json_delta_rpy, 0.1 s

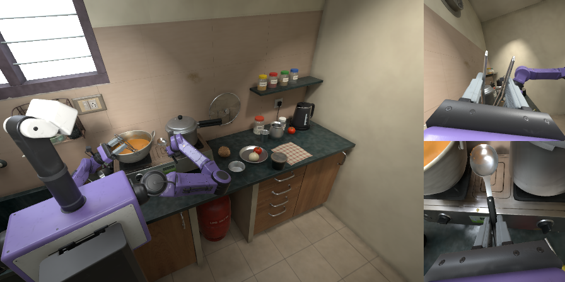R 460 -471 210, 62 3 -78, 4 -100 0, 14. L 490 -224 391, -10 -91 39, -93 -6 -37, 49. Base. Camera -543 -139 974, 71 -45 -55, -56 -83 -5

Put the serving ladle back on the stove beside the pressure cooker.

{"right": {"position": {"x": 12.1, "y": 0.7, "z": -9.6}, "grip": 0.00}, "left": {"grip": 0.42}}
